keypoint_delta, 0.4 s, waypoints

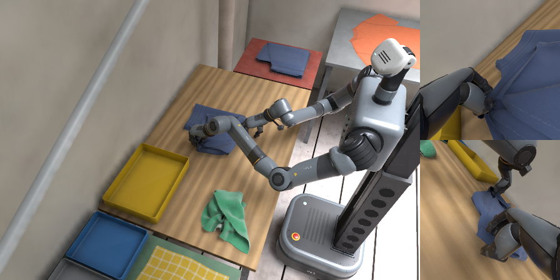R 196 1208 1089, -13 99 4, -99 -13 0, 36, tips 17 21 124, 26 73 125, 6 74 126, -15 72 122. L -57 1200 1047, -6 100 3, 86 7 -50, 0, tips 17 -38 123, 24 -55 124, 6 -54 125, -13 -48 121. Base. Camera 1234, 0 75 66, 100 0 0

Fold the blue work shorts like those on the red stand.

R490488505522499486511505508t500497500i500503500m500502499r499504499 L500500500t505463480i498521490m500513493r500500500 B500500500
